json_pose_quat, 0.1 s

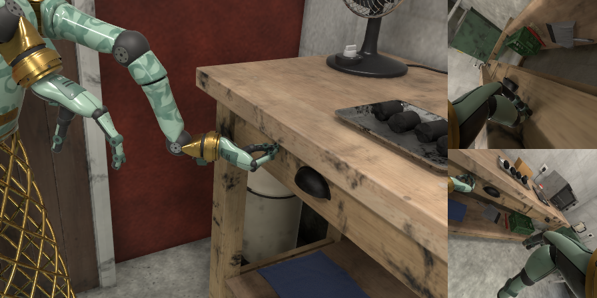R 376 -134 179, 0 0 -100, 100 0 0, 81, tips 13 -10 103, 18 89 104, 3 90 105. L 583 228 58, 72 68 17, -70 68 24, 0, tips 10 -38 102, 18 -36 103, 2 -41 105. Camera 713 -617 468, -24 86 -44, 95 29 5
{"right": {"position": [0.376, -0.134, 0.179], "rotation": [0.001, -0.707, -0.707, -0.001], "gripper": 0.081, "thumb": [0.013, -0.010, 0.103], "index": [0.018, 0.089, 0.104], "middle": [0.003, 0.090, 0.105]}, "left": {"position": [0.583, 0.228, 0.058], "rotation": [0.672, -0.163, 0.622, 0.367], "gripper": 0.000, "thumb": [0.010, -0.038, 0.102], "index": [0.018, -0.036, 0.103], "middle": [0.002, -0.041, 0.105]}}

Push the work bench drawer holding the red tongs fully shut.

{"right": {"position": [0.377, -0.132, 0.178], "rotation": [0.001, -0.707, -0.707, 0.000]}, "left": {"position": [0.588, 0.237, 0.059], "rotation": [0.672, -0.166, 0.620, 0.368], "thumb": [0.011, -0.037, 0.101], "index": [0.021, -0.041, 0.105], "middle": [0.001, -0.043, 0.106]}}
